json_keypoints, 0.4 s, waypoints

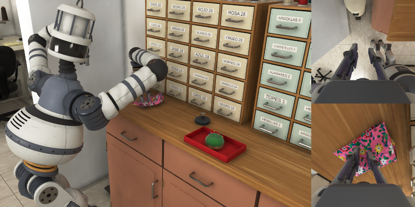R 448 -38 886, 16 -9 -98, 86 -48 18, 20. L 319 300 1030, 0 0 -100, 0 -100 0, 30. Camera -454 -1087 1462, 62 67 -40, 73 -68 0
{"right": {"points": [428.3, -27.3, 1004.3, 430.2, -27.7, 882.6, 464.9, -47.3, 890.0]}, "left": {"points": [319.2, 299.5, 1150.3, 319.4, 274.8, 1030.3, 319.4, 324.6, 1030.3]}}

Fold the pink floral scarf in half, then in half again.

{"right": {"points": [428.8, -27.9, 1000.2, 430.8, -28.3, 878.5, 465.5, -47.8, 885.8]}}
